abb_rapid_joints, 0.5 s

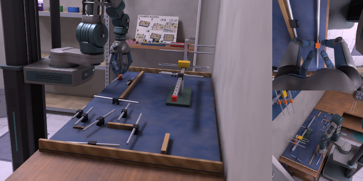R joints 16 -84 -3 147 1 36 -64, 303 161 67, 1 0 -100, -68 74 -1, 37, tips 0 -28 158, 28 0 157, 0 28 158, -28 0 157. Torso joints 583. Base. Camera 696 -1387 445, -18 94 -29, 98 20 3
MoveAbsJ [15.5,-84.3,-2.9,146.8,0.6,36.0,-64.2], vmax, fine, tool0;
g_MoveTo 36.5;
Set_thumb [0.0,-27.6,158.0];
Set_index [27.9,0.0,157.3];
Set_middle [0.0,28.0,158.0];
Set_ring [-27.9,0.0,157.0];
Set_torso [583.5];
Set_base [0.0,0.0,0.0];

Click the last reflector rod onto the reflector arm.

MoveAbsJ [15.4,-83.1,-0.3,147.1,-0.4,33.1,-63.6], vmax, fine, tool0;
g_MoveTo 36.8;
Set_thumb [0.0,-27.7,158.1];
Set_index [28.5,0.0,157.8];
Set_middle [0.0,28.6,157.5];
Set_ring [-28.7,0.0,157.6];
